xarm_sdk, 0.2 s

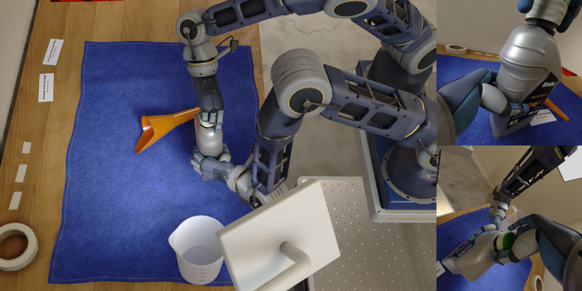R 679 25 240, 0 0 -100, -25 97 0, 40, tips 13 4 104, 12 75 105, 5 37 62, -9 34 55. L 679 29 106, 10 -90 -43, -99 -11 0, 53, tips 18 -6 104, 18 -72 105, 3 -72 105, -11 -71 102. Camera 732 769 1250, -5 -55 -83, -100 2 5
right.set_servo_cartesian([678.9, 24.5, 240.2, -179.8, 0.0, -165.5])
right.set_gripper_position(421)
right.move_thumb(13.0, 3.5, 104.5)
right.move_index(12.1, 75.4, 105.3)
right.move_middle(5.4, 36.8, 62.0)
right.move_ring(-8.6, 33.6, 55.2)
left.set_servo_cartesian([679.3, 28.6, 105.8, 179.5, -64.6, -83.2])
left.set_gripper_position(559)
left.move_thumb(17.7, -6.5, 104.5)
left.move_index(17.6, -72.2, 105.2)
left.move_middle(3.2, -71.9, 105.0)
left.move_ring(-11.1, -71.4, 102.2)

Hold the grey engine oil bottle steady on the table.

right.set_servo_cartesian([678.2, 24.7, 240.0, -179.8, 0.4, -191.5])
right.set_gripper_position(419)
right.move_thumb(12.8, 2.9, 104.7)
right.move_index(12.1, 75.2, 105.4)
right.move_middle(5.5, 36.1, 61.3)
right.move_ring(-8.6, 33.6, 55.3)
left.set_servo_cartesian([679.1, 28.7, 106.8, 179.1, -64.7, -83.0])
left.set_gripper_position(404)
left.move_thumb(21.7, -59.5, 82.5)
left.move_index(17.7, -40.6, 98.4)
left.move_middle(4.3, -55.1, 102.1)
left.move_ring(-10.4, -64.6, 101.4)
